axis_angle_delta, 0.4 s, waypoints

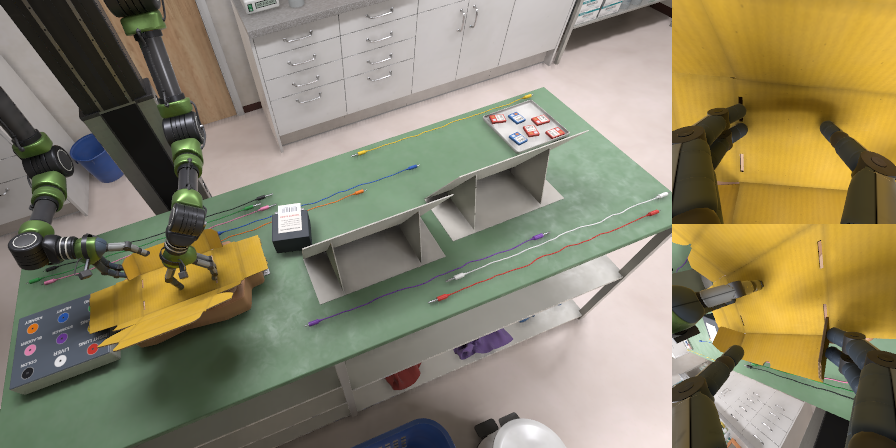R 504 -76 176, 11 56 -82, -16 -80 -57, 91, tips 0 -54 145, 12 54 147, -12 54 147. L 595 63 105, 12 1 -99, -6 -100 -2, 81, tips 0 49 146, 12 -49 147, -12 -48 147. Base. Camera 1289 301 1078, -57 17 -81, 41 91 -9

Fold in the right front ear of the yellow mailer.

right position: 1.9 4.7 -1.2; gripper: 9.0; thumb: 0.0 0.0 0.0; index: 0.0 -0.1 0.0; middle: 0.0 -0.1 0.0
left position: -0.1 0.0 -1.2; rotation: 0.92 0.18 0.34 0.1; gripper: 9.0; thumb: 0.0 0.7 0.0; index: 0.0 0.0 0.0; middle: 0.0 -0.5 0.1
